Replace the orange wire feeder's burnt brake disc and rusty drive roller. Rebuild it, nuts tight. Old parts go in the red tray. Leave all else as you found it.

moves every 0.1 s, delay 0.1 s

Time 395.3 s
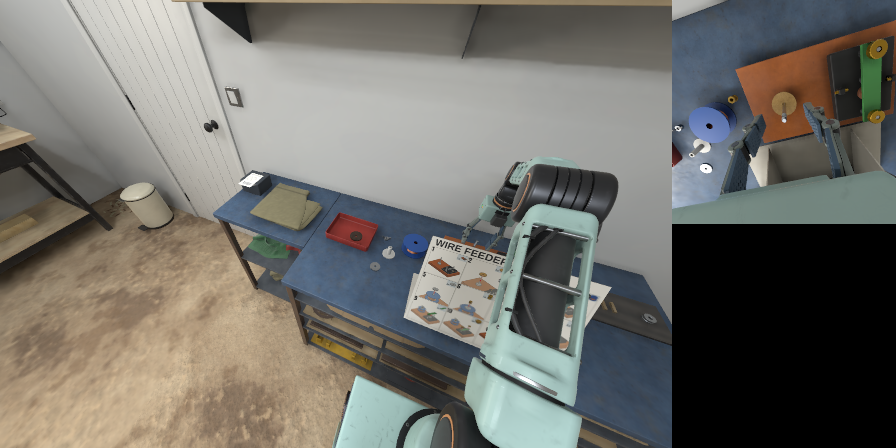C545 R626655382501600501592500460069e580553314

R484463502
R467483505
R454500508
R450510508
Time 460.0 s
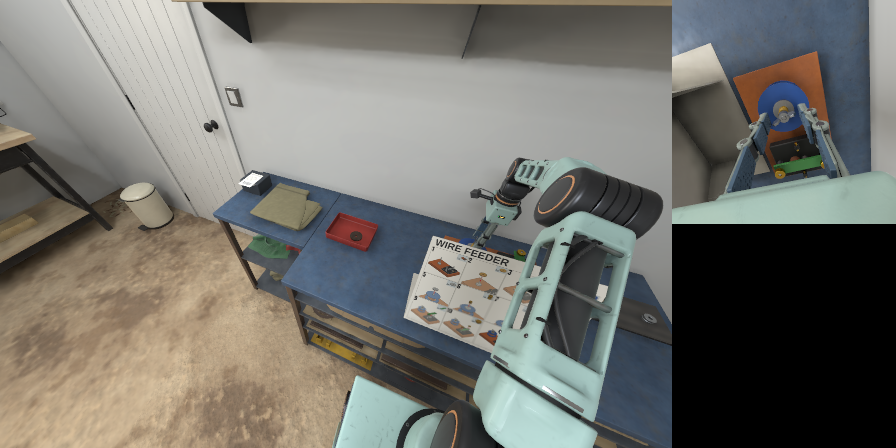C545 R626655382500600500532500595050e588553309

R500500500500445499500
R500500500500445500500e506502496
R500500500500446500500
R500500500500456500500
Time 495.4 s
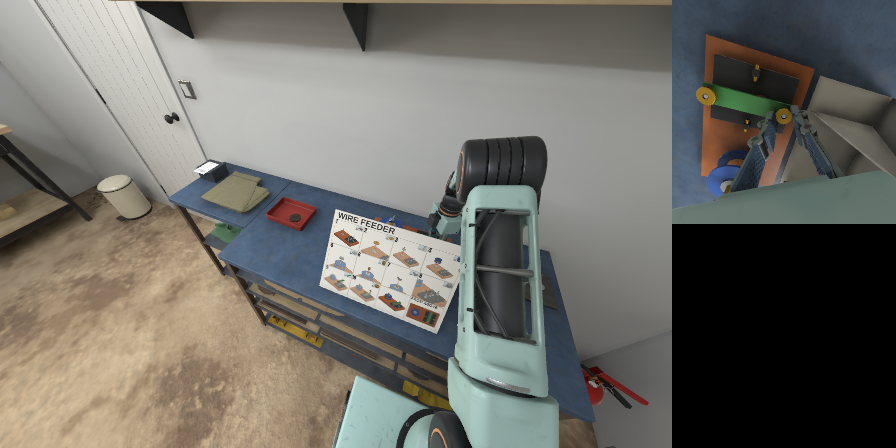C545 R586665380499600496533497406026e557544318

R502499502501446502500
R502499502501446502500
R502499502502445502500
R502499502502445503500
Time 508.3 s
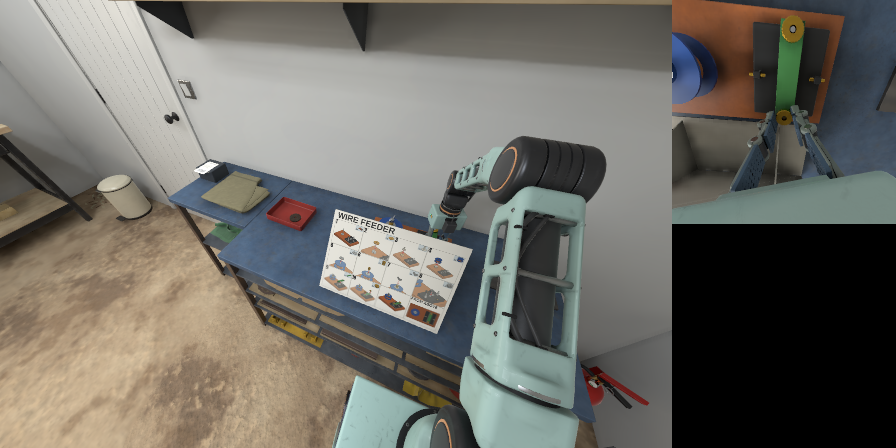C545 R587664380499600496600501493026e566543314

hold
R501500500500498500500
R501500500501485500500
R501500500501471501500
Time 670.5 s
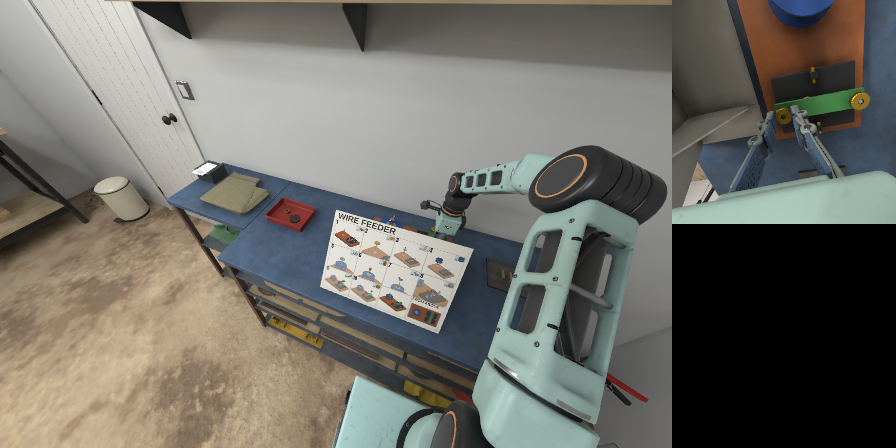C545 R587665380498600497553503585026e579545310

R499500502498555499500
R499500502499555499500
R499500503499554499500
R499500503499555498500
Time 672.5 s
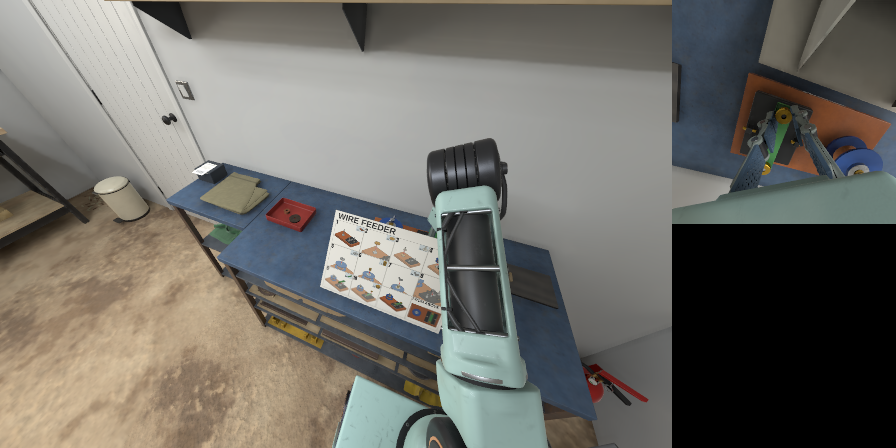C545 R587665380498600497401497488026e546548322

R499500500500513499500
hold
R499500500500501500500
hold
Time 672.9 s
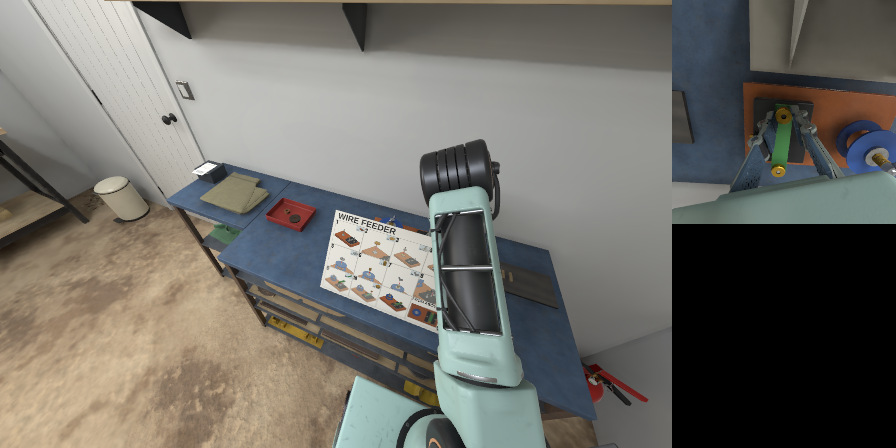C545 R587665380498600497400498506026e544549323

R499500500500499500511
hold
hold
hold
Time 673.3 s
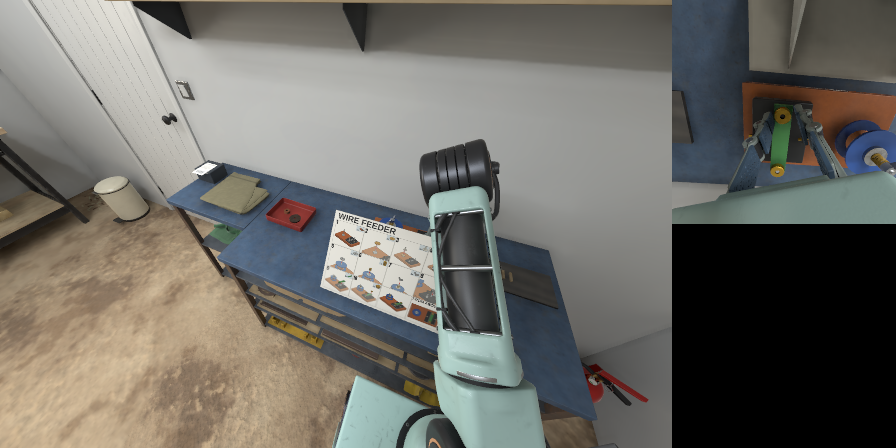C545 R587665380498600497400498505037e544549323

R500500500500499500500
R500500500500491500500
R500500500500481500500
R501500500500466501500
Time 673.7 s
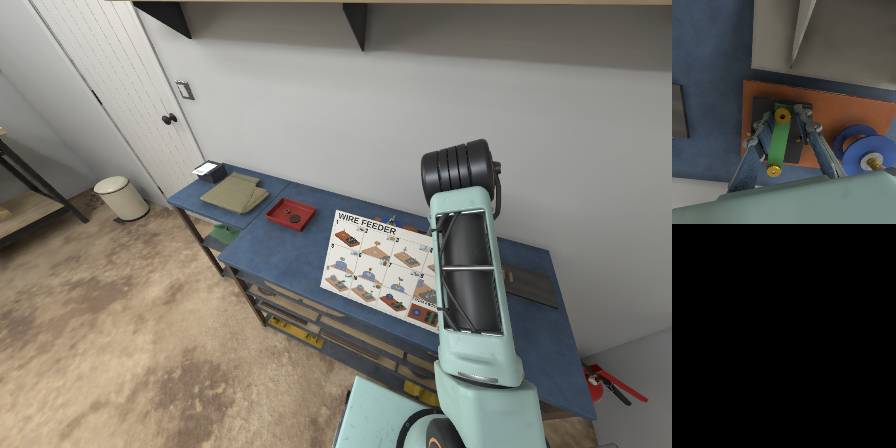C545 R587665380498600497400498495037e544549322

R501500500501452502500
R500500500501446502500
R500500500501445501500
R500500500502446501500
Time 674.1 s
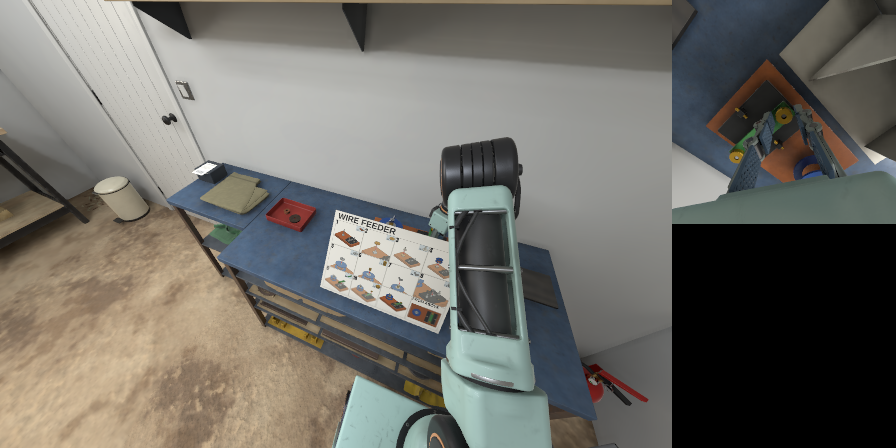C545 R587665380498600497436496424037e551546320

R500500500501445502500
R501499500501446502500
R500500500501446502500
R500500500501446502500
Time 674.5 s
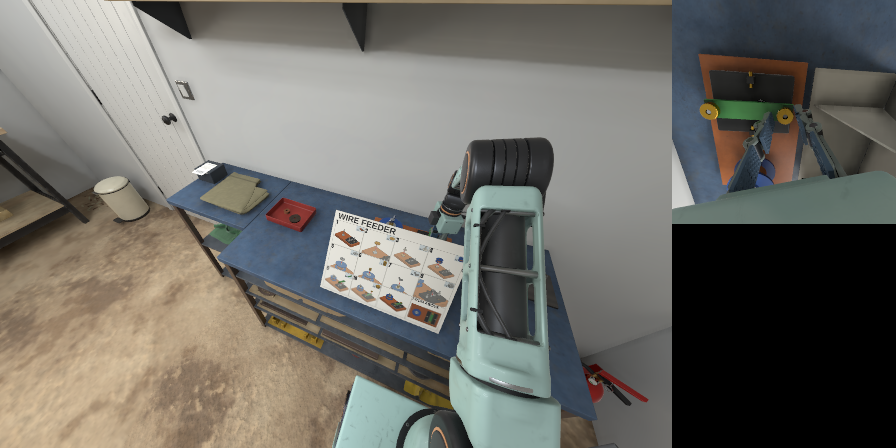C545 R587665380498600497504497400037e556544318

R500500500501446502500
R500500500501445502500
R500500500501445501500
R501499500502446501500
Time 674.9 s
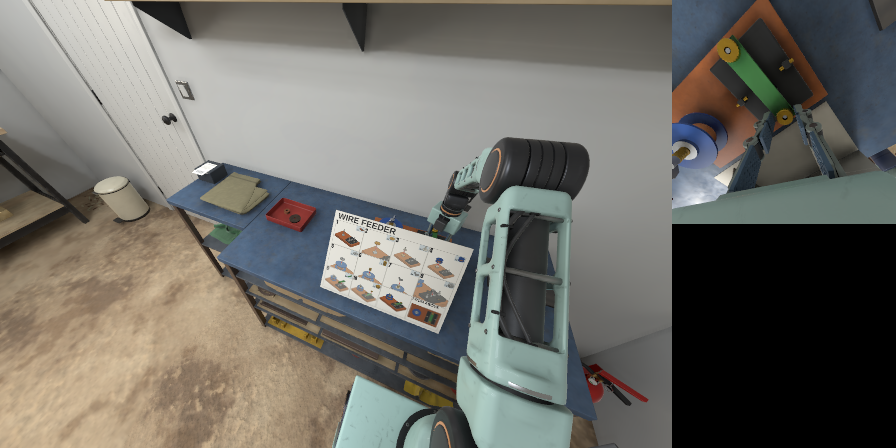C545 R587665380498600496577499436037e563544316

R500500500501446502500
R501500500501445502500
R500500500501446502500
R500500499501446501500
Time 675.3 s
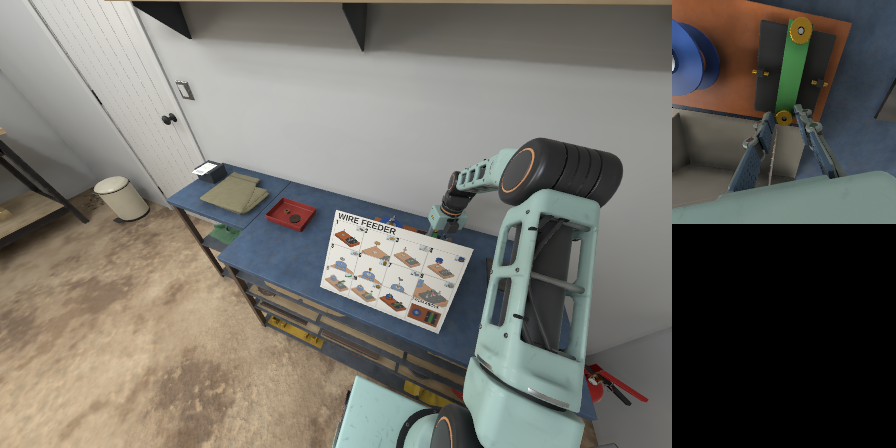C545 R587665380498600497597503523037e572544313

R500500500501445501500
R500501500501445502500
R500500500501445502500
R501500500501445502500
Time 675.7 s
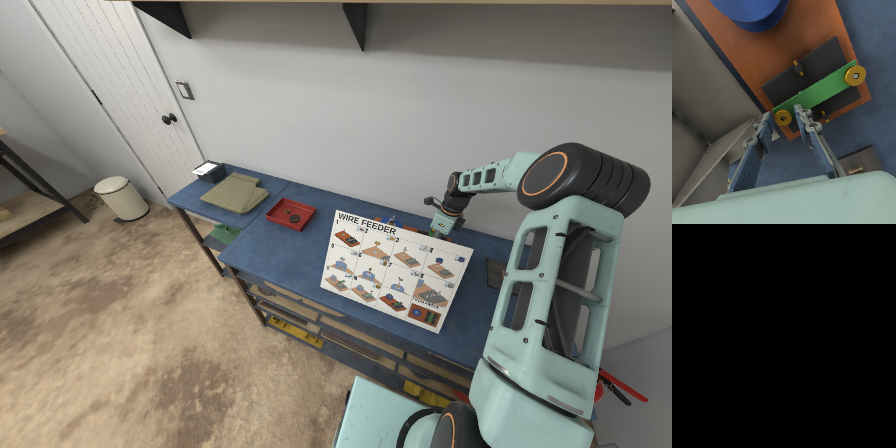C545 R587665380498600497557504582037e577545311

R500500500501445502500
R500500500501445501500
R500500500502446501500
R500500500502445502500
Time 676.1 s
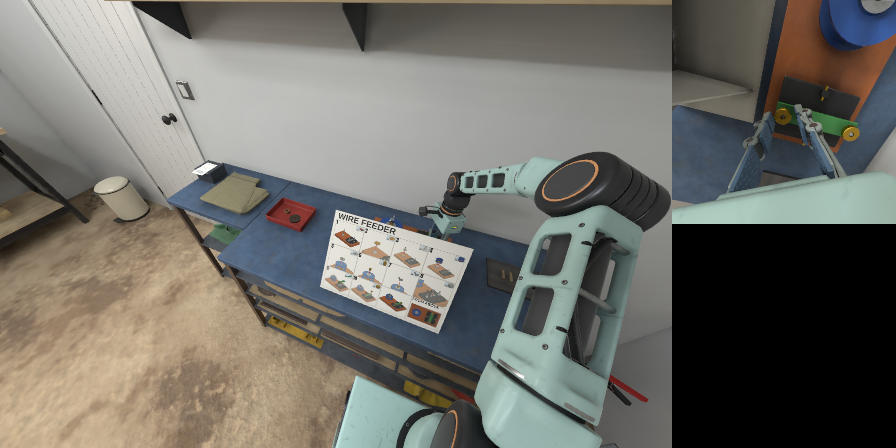C545 R587665380498600497476503597037e584547308

R501501499501448502500
R500501500500459501500
R500500500501474501500
R500500500501487500500
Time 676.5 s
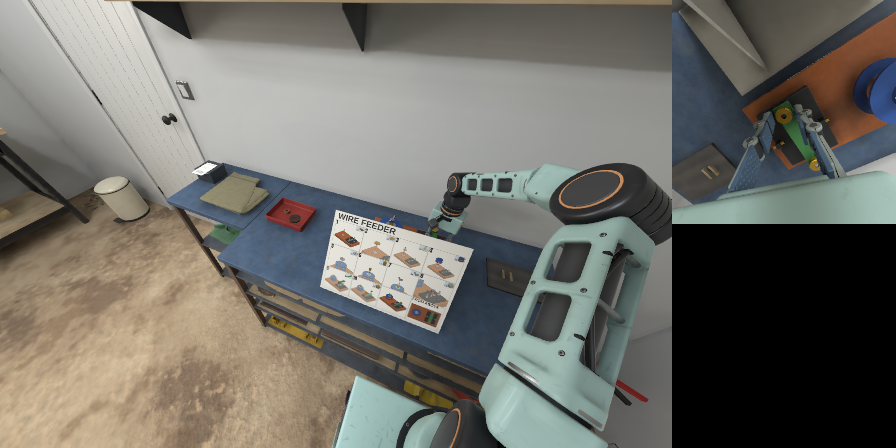C545 R587665380498600497420500560037e589550306

hold
hold
hold
R500500500499500500463
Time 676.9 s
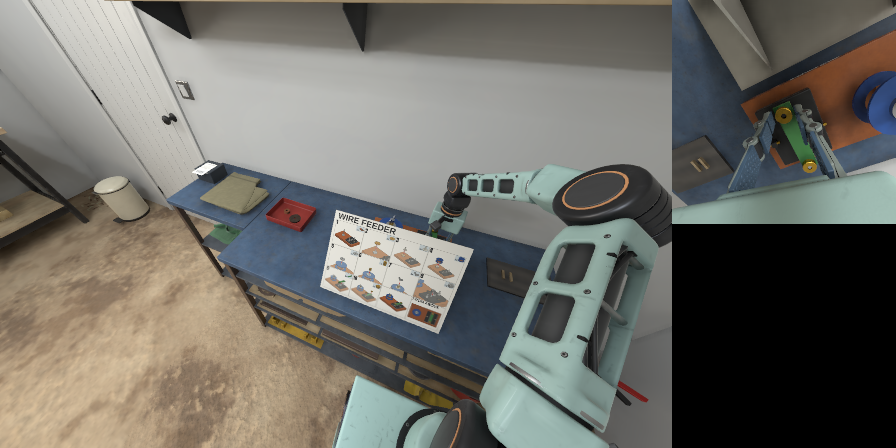C545 R587665380498600497416500554037e590550306

hold
hold
hold
hold
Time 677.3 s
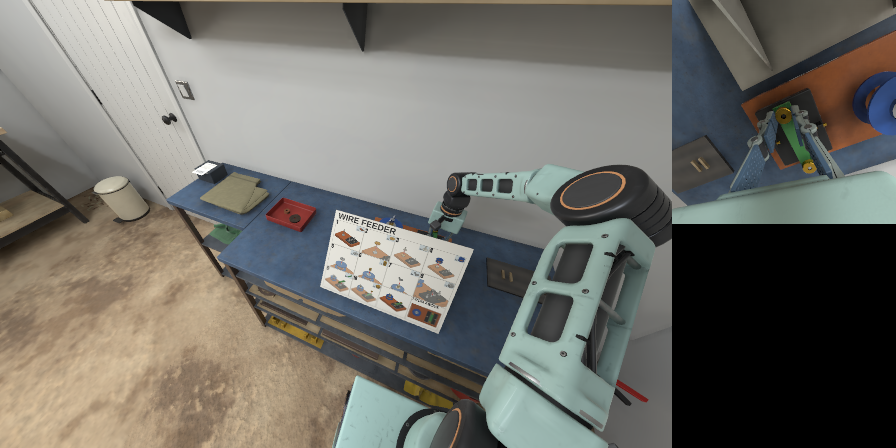C545 R587665380498600496416500554026e590551306

hold
R500500500500502500500
R500500500500509500500
R500500500500520500500e499498499
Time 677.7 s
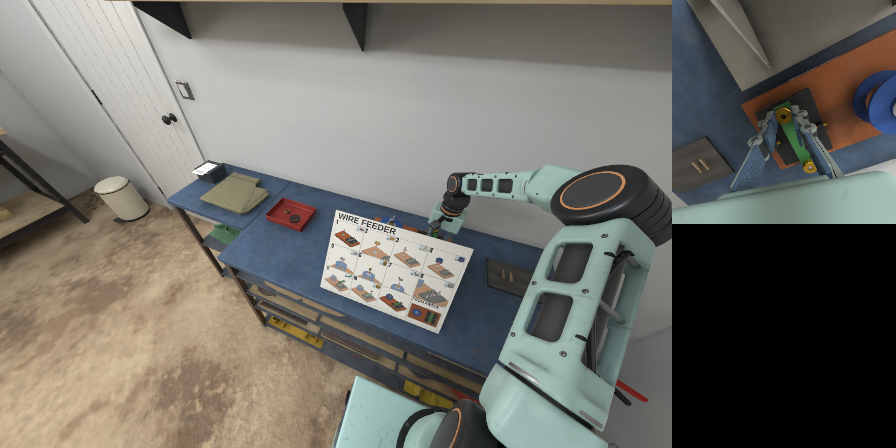C545 R587665380498600497419500559026e590551306

R500500500500535499500
R500500500499548499500
R499500500499554498500
R499500500498554498500
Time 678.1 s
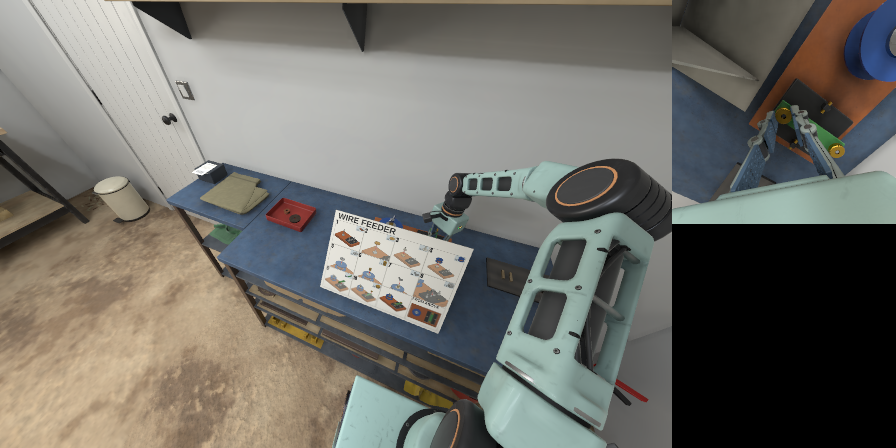C545 R587665380497600498463501593026e588549307

R499500501498554498500
R499500501498555498500
R499500502498555499500
R499500502498555499500
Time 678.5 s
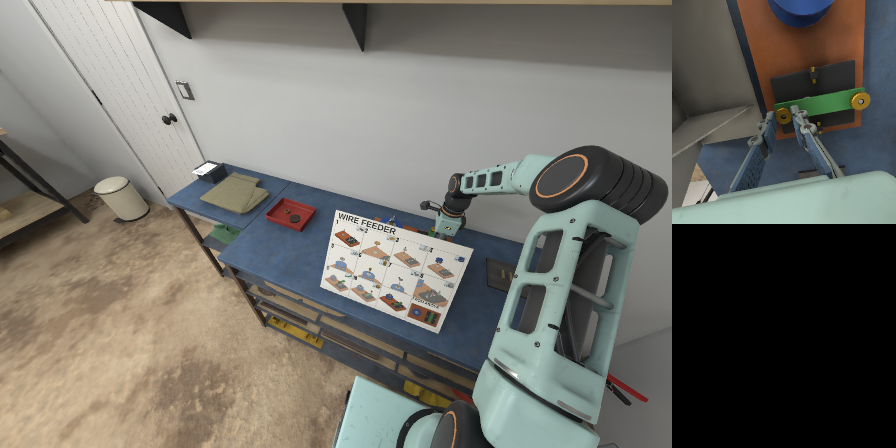C545 R587665380498600498543503590026e581545309

R499500502498555499500
R499500503498554499500
R499500503498554499500
R499500503499554498500
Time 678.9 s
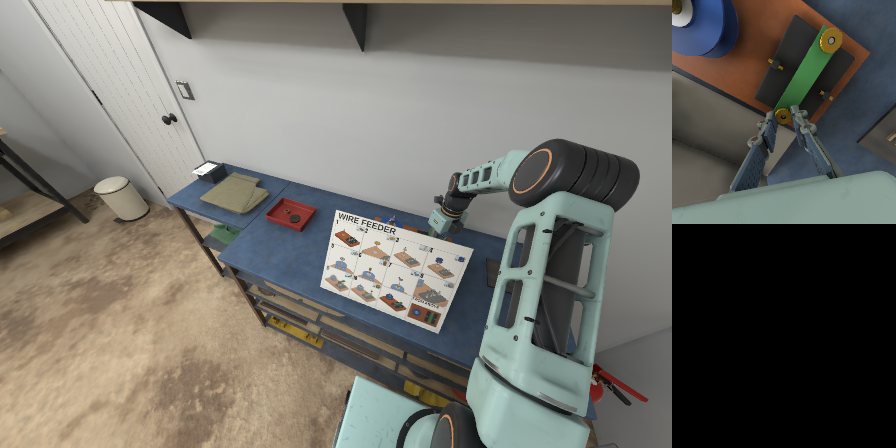C545 R587665380498600497596503528026e574544312

R499500503499555498500
R500500503499555498500
R500500503499555498500
R500500503499555497500
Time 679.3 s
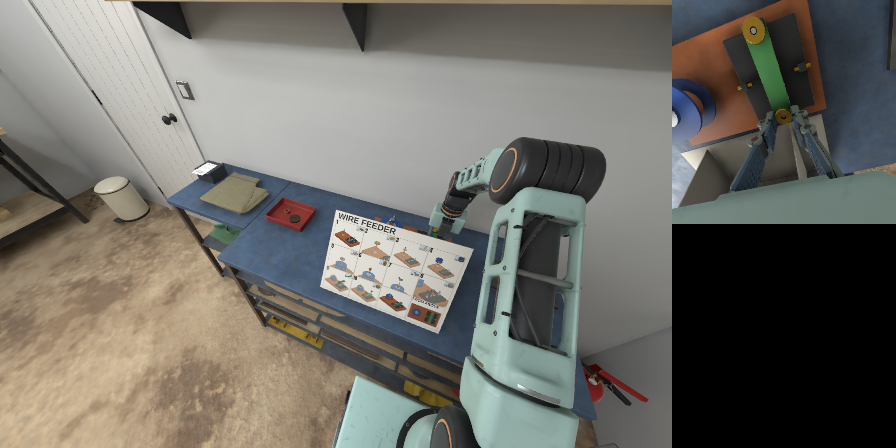C545 R587665380497600496585501447026e567543315

R500500503499554497500
R500500502499555497500
R501500502499555497500
R501500502498554498500
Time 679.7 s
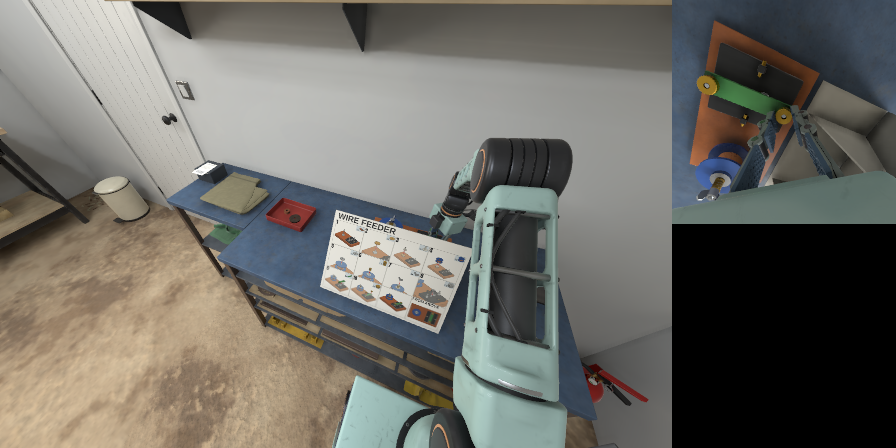C545 R587665380497600498508498400026e558544318

R501500502498555498500
R500500501498554498500
R500500501498553498500
R500500501498554498500
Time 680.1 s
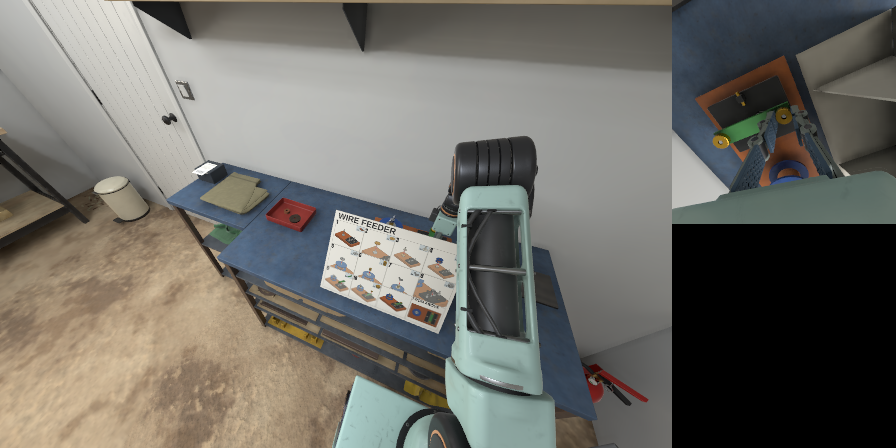C545 R587665380497600498432497427026e551545320

R500500501497555498500
R500500500498553498500
R500500500499541499500
R499500500499527499500
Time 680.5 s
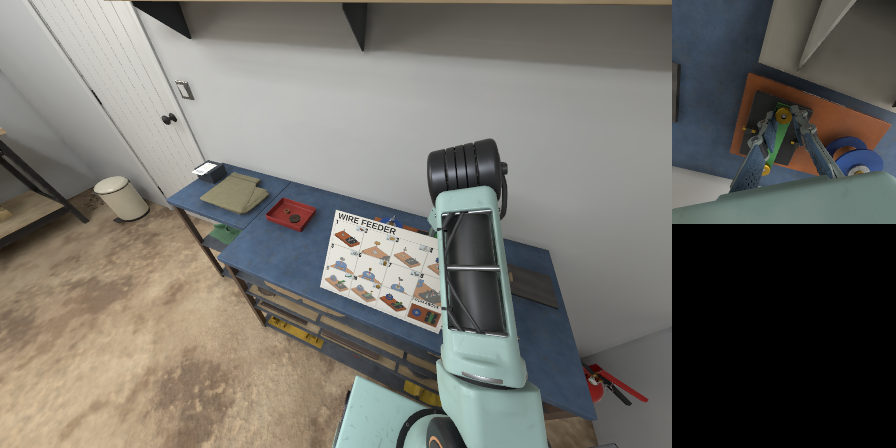C545 R587665380497600497400497493026e545548322

R499500500499513499500
hold
hold
R499500500500500500511
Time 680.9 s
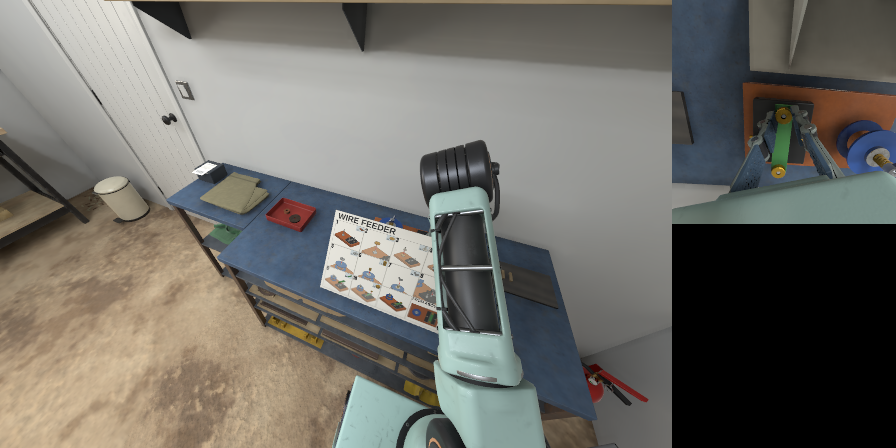C545 R587665380498600497400498505026e544549323

hold
hold
hold
R501500500500498500500
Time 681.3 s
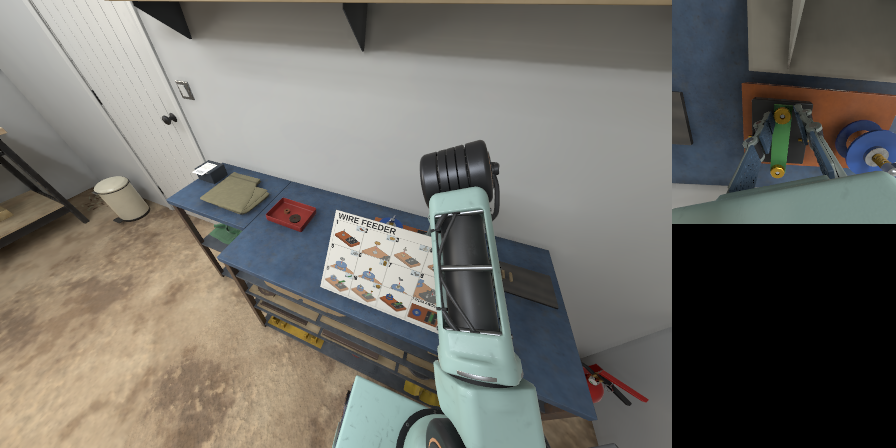C545 R587665380498600497400498506037e544549323

R500500500500490500500
R500500500500480500500
R500499500501465501500
R500500500501452502500
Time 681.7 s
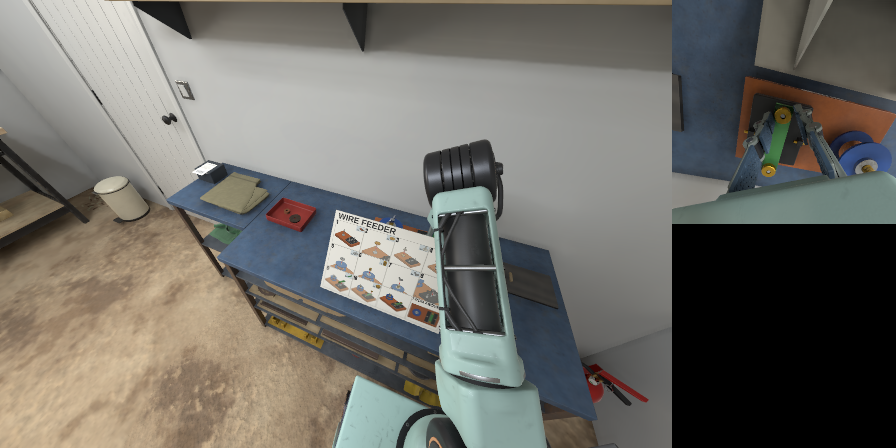C545 R587665380498600497401498483037e545549322

R501500499501447501500
R500500500502446501500
R500499500501445502500
R501500500501446502500
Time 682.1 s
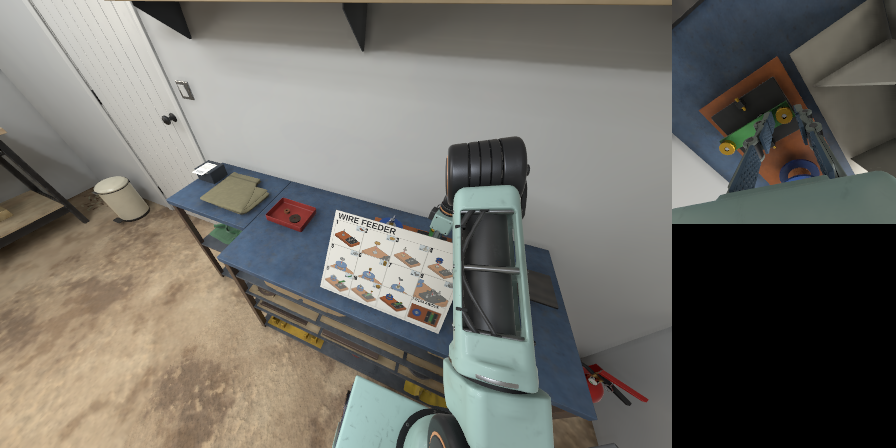C545 R587665380498600497453496412037e553545320

R500500500501445502500
R500500500501445502500
R500500500501445501500
R500500500501445501500
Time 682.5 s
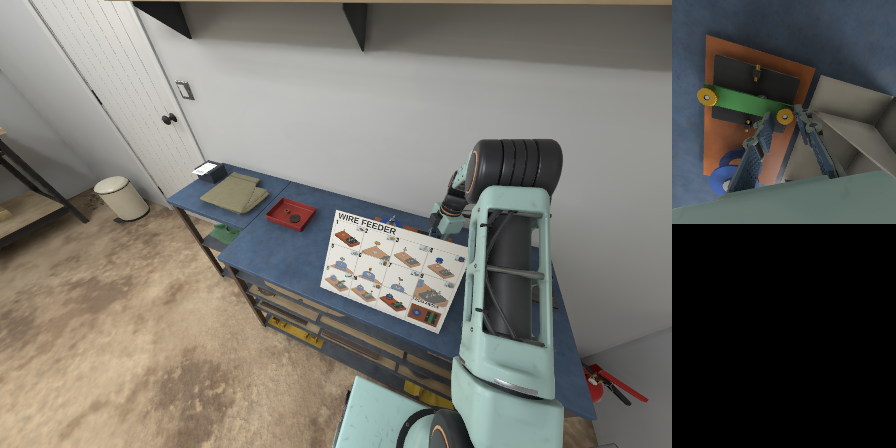C545 R587665380498600497524497403037e558544318

R500500500501445502500
R501500500501445502500
R501500500501446502500
R499499500501445502500
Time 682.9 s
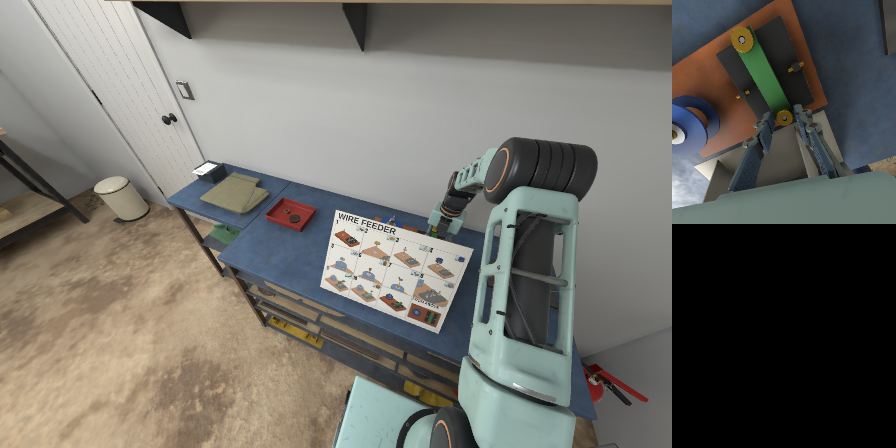C545 R587665380498600497593501463037e567544315

R500500500501446502500
R500500500501446502500
R501500500501445501500
R500500500502445501500
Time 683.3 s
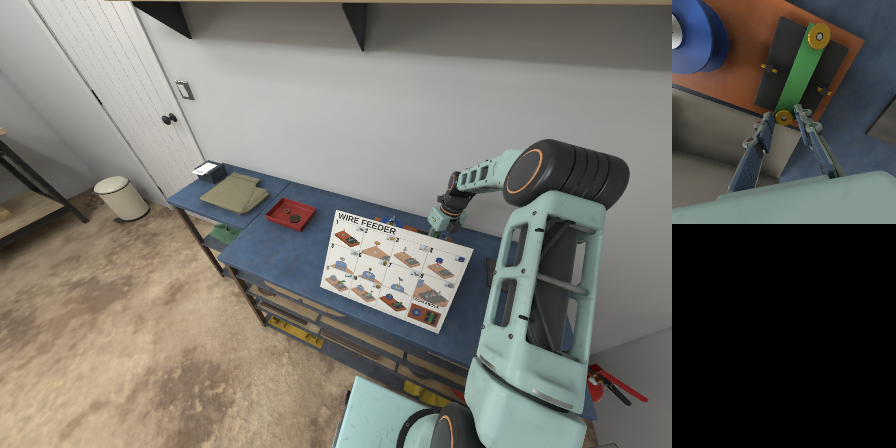C545 R587665380498600496594503533037e572544313

R500501499501445502500
R500500499501445502500
R500500500501446502500
R500500500501445501500
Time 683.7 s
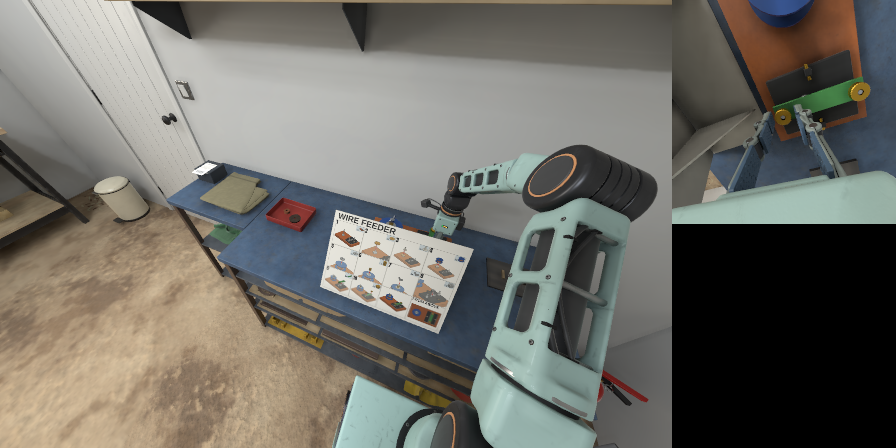C545 R587665380498600497528504596037e581546310

R501500500501446501500
R500500500501446502500
R500500500501446502500
R500501500501448502500
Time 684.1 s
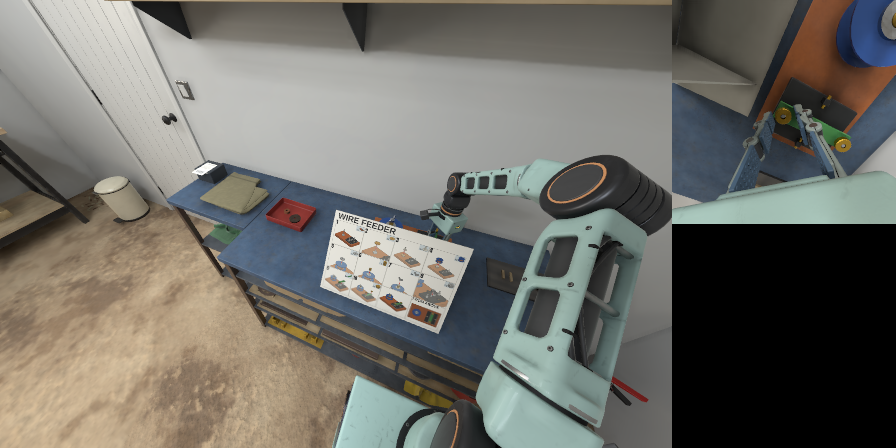C545 R587665380498600497457502590037e586548308

R500500500501460501500
R500500500501473501500
R500500500501486501500
R500500500500496500500
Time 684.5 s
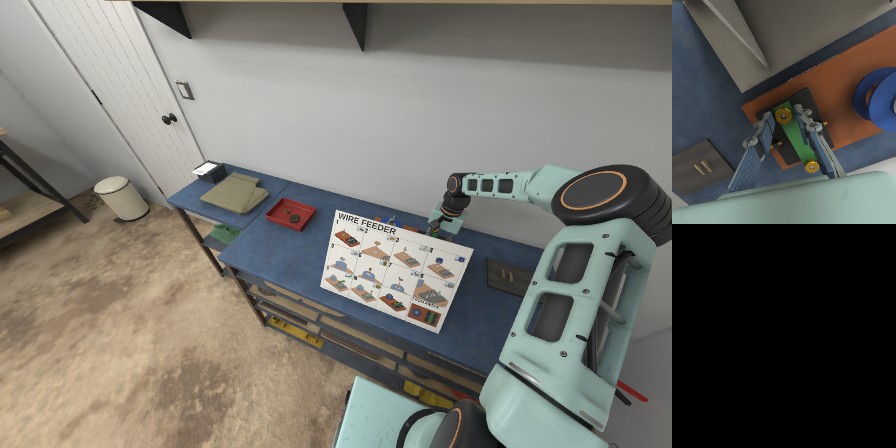C545 R587665380498600497416500554037e591551306

R500500500
hold
R500500500500500500463
hold
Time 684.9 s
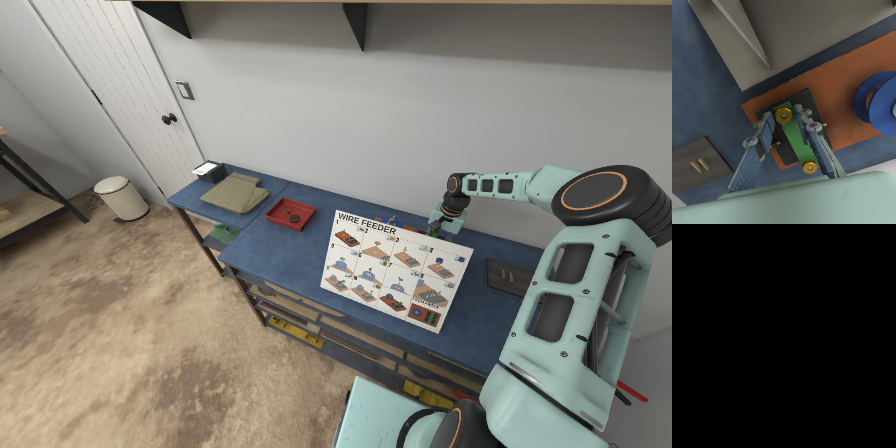C545 R587665380498600497416500554037e590551306

hold
hold
hold
hold
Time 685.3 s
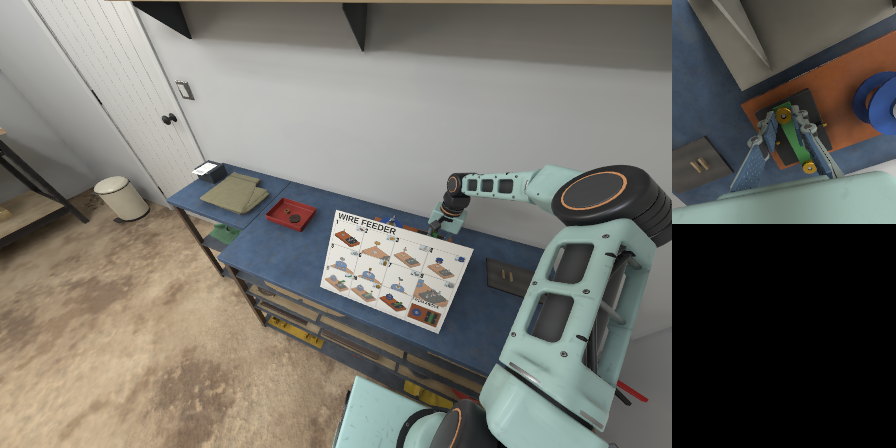C545 R587665380498600497416500554026e590551306

R500500500500502500500
R500500500500509500500
R500500500500519500500
R500500500499535499500e494496502
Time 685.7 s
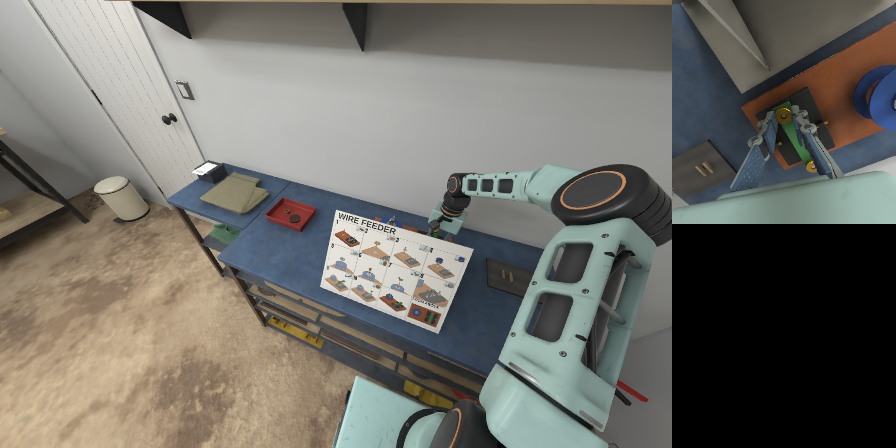C545 R587665380498600497422500562026e590551306

R500500500499548499500
R499500500498554498500
R499500501498555498500
R499500501498555498500
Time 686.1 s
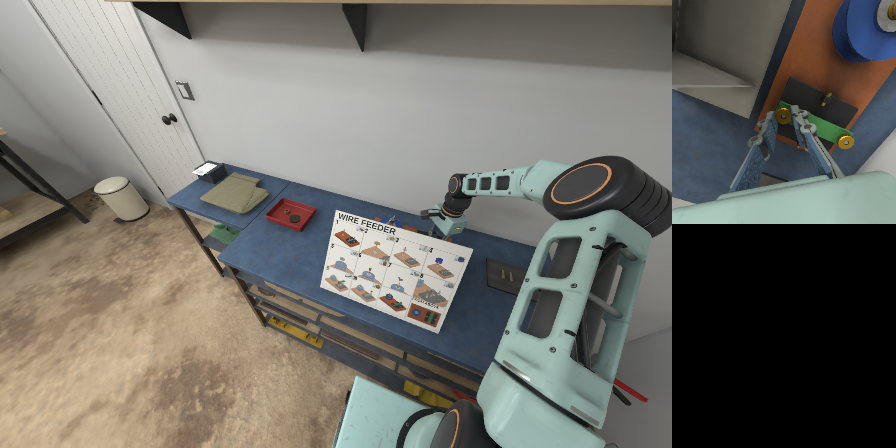C545 R587665380497600498493502600026e585547308

R499500501498555498500
R499500502498555498500
R499500502498555499500
R499500502498555499500
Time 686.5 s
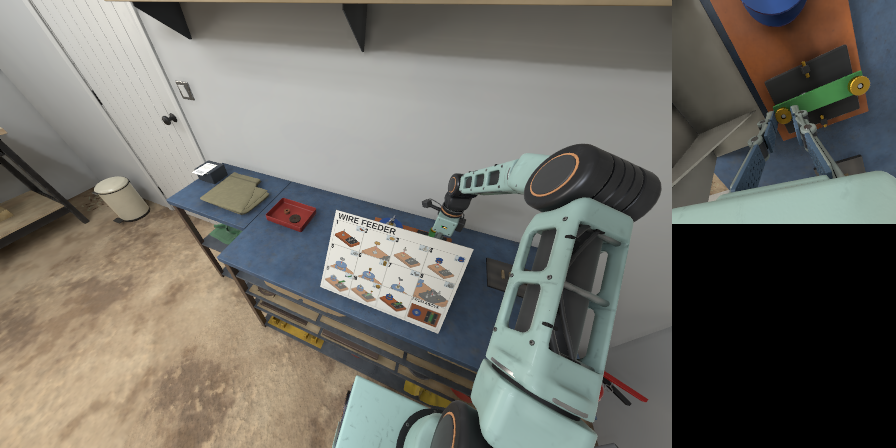C545 R587665380498600498570503572026e577544311

R499500503498554499500
R499500503498554499500
R499500503499554499500
R500500503499554498500
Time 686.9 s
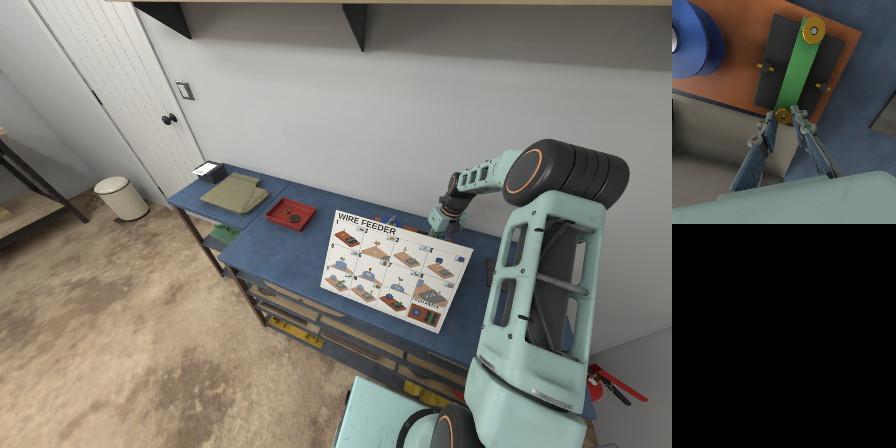C545 R587665380497600496600503508026e572544313

R500500503499555498500
R500500503499554497500
R500500503499555497500
R500500502499556497500
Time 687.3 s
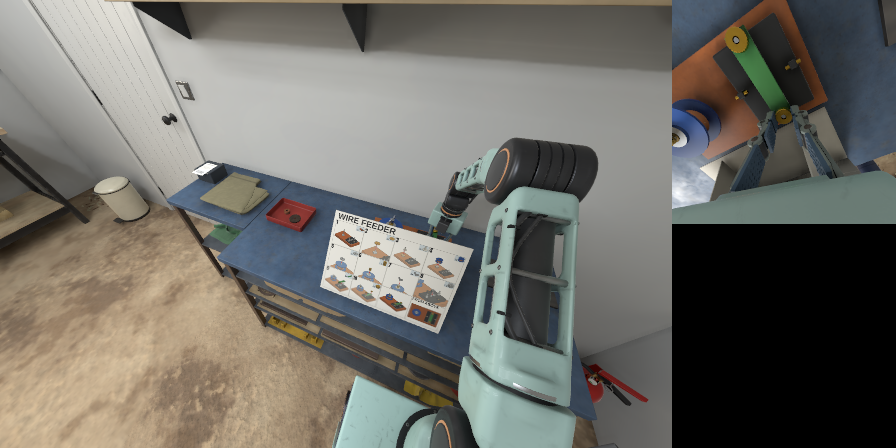C545 R587665380497600496573500432026e565544316

R500500502499556497500
R500500502499555497500
R500500502498554498500
R500500502498555498500
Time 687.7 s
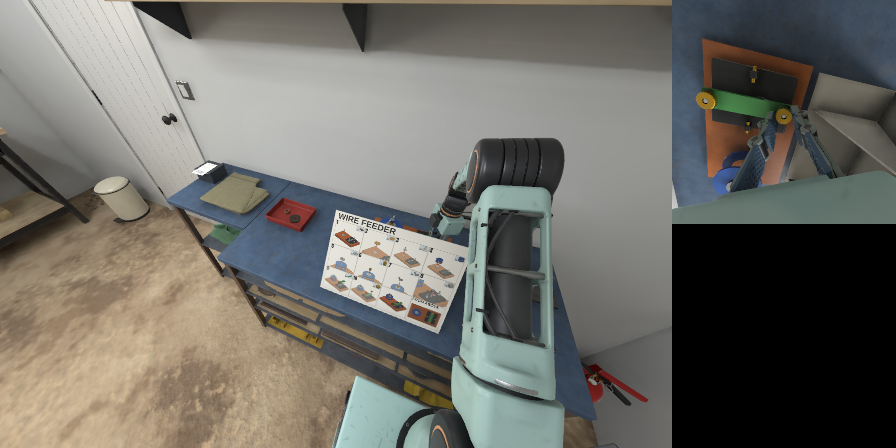C545 R587665380497600498498498400026e558544318

R500500501498555498500
R500500501498556498500
R500500501498556498500
R500500501498554498500
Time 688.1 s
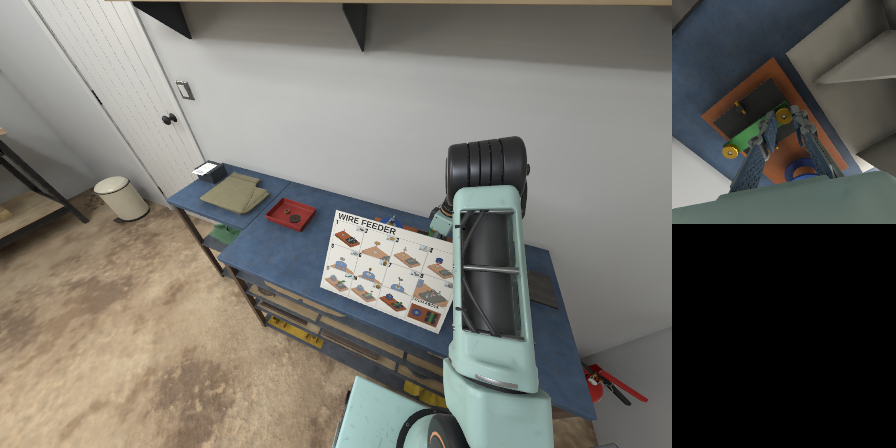C545 R587665380498600498417497444026e549546321

R500500500498551499500
R499500500498539499500
R499500500499526499500
R499500500499513499500
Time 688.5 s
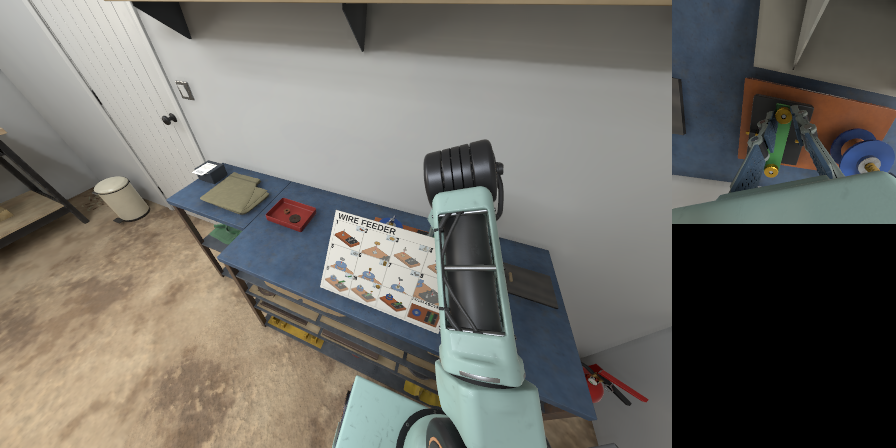C545 R587665380498600497400498501026e544549323

R499500500500504500500
hold
hold
R499500500500500500511
hold
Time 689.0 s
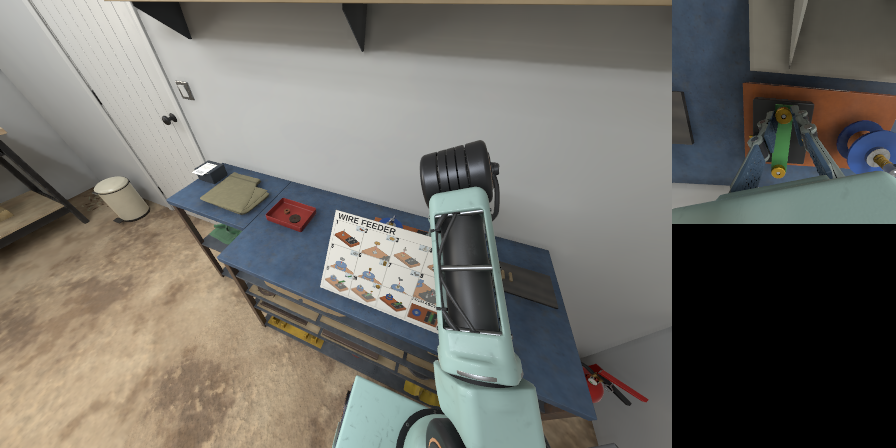C545 R587665380498600497400498506026e544549323

hold
hold
R500500500500492500500
R500500500500478501500
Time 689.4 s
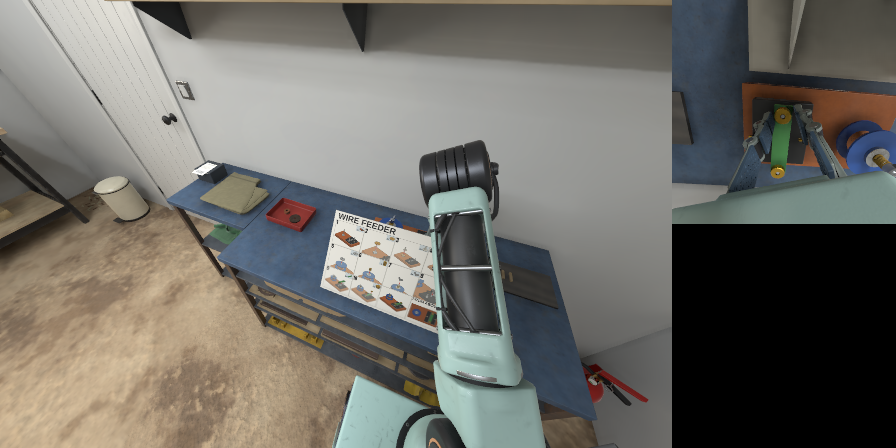C545 R587665380498600497400498504037e544549323

R501500500501464501500
R501500500501453501500
R500500500501447502500
R500500500501446502500
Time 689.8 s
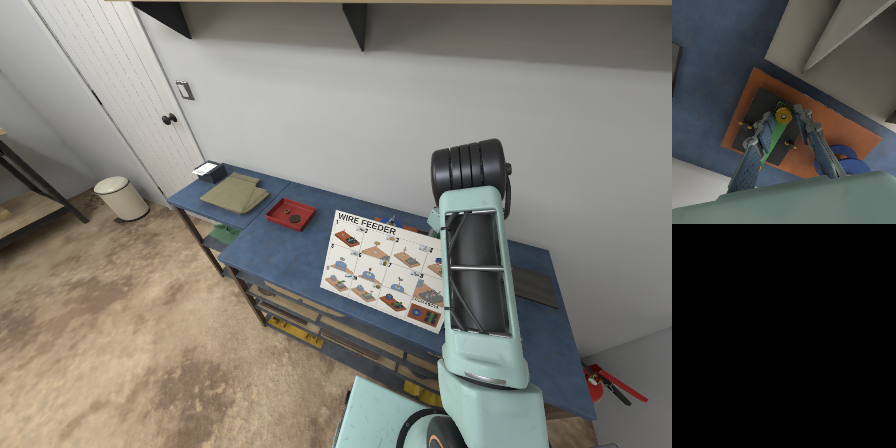C545 R587665380498600497415497447037e549547321

R501500500501445502500
R500500500501446502500
R500499500502446502500
R500499500502445502500
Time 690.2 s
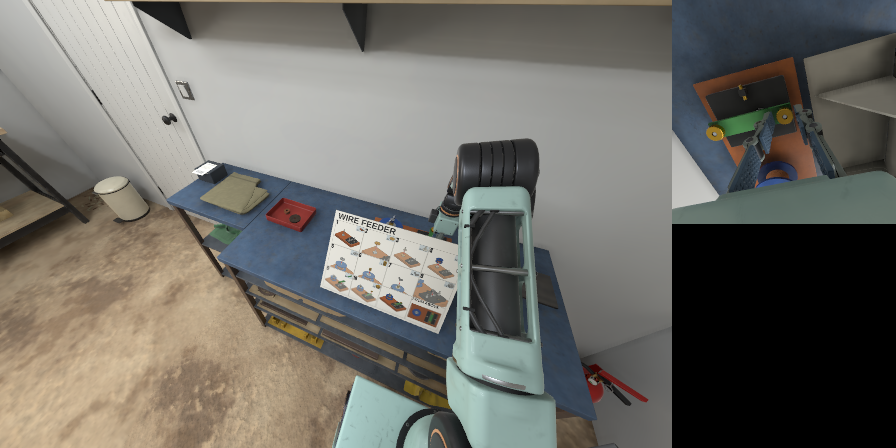C545 R587666380498600496482496402037e556545318

R500500500501445501500
R500501500501445501500
R500500500501449502500
R501499499501459502500
